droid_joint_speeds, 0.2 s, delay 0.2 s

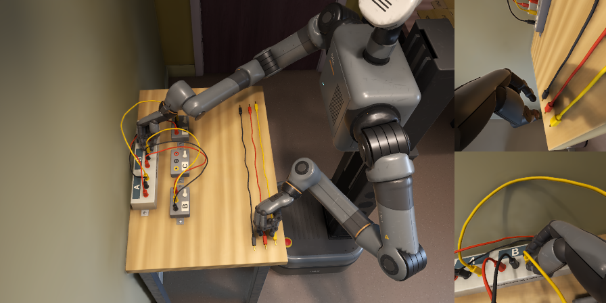R joints 34 20 -37 83 21 -55 88, 695 -23 75, 14 66 -74, 89 -41 -19, 0, tips 8 36 123, 24 52 124, 6 45 64, -14 43 56. L joints -16 55 -56 133 -47 -99 60, 319 292 50, 8 70 -71, -97 -10 -21, 7, tips 17 -30 124, 25 -63 125, 6 -44 75, -13 -41 67. Torso joints 662. Base. Camera 480 725 1187, -4 -54 -84, -100 6 1

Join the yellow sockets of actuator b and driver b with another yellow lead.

[-0.01, 0.01, 0.00, 0.03, -0.01, -0.01, 0.01, 0.92, 0.017, -0.011, 0.006, 0.001, 0.020, 0.005, 0.000, -0.005, 0.017, 0.001, -0.005, 0.016, -0.01, 0.01, 0.00, 0.01, -0.02, 0.00, 0.01, 0.93, 0.000, 0.000, 0.000, 0.000, 0.000, 0.000, 0.000, 0.000, 0.000, 0.000, 0.000, 0.000, 0.000, 0.000, 0.000, 0.00]
